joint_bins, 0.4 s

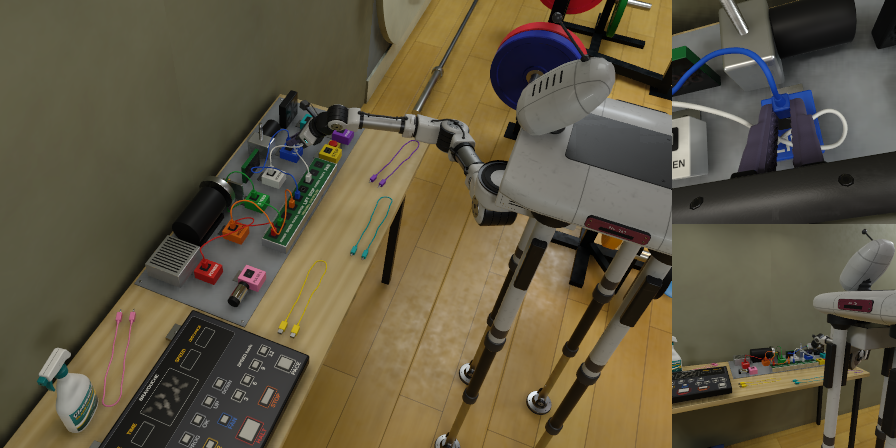R joints 62 79 -85 84 60 -52 26, 942 -204 926, 71 0 -70, 0 -100 0, 13. Torso joints 648. Base. Camera 209 1309 2415, 23 -62 -75, -92 -39 4

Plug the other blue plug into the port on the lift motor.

127 125 127 126 125 130 128 0 128 128 128 128
